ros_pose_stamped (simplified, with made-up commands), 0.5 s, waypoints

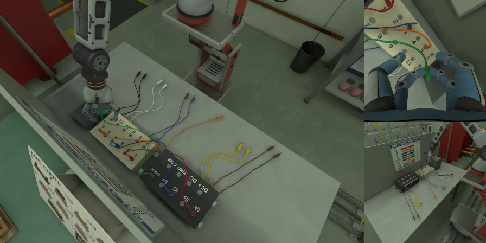R 785 37 189, 30 2 -95, 74 -63 22, 61, tips 19 -48 147, 18 29 147, -18 14 145, -18 -6 145. Base. Camera 862 500 830, -36 -28 -89, -64 77 1
pose: {position: {x: 0.7846, y: 0.0373, z: 0.1892}, orientation: {x: 0.891, y: 0.426, z: 0.143, w: 0.057}}
gripper: {position: 0.0608}
thumb: {thumb_x: 0.0192, thumb_y: -0.0479, thumb_z: 0.1473}
index: {index_x: 0.0184, index_y: 0.0290, index_z: 0.1467}
middle: {middle_x: -0.0184, middle_y: 0.0144, middle_z: 0.1447}
ring: {ring_x: -0.0184, ring_y: -0.0062, ring_z: 0.1447}
base: {forward: 0.0000, left: 0.0000, turn_left: 0.000}

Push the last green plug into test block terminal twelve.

pose: {position: {x: 0.7671, y: 0.0257, z: 0.1978}, orientation: {x: 0.899, y: 0.309, z: 0.296, w: 0.092}}
gripper: {position: 0.0603}
thumb: {thumb_x: 0.0192, thumb_y: -0.0481, thumb_z: 0.1471}
index: {index_x: 0.0184, index_y: 0.0290, index_z: 0.1466}
middle: {middle_x: -0.0184, middle_y: -0.0297, middle_z: 0.1131}
ring: {ring_x: -0.0184, ring_y: 0.0358, ring_z: 0.1098}
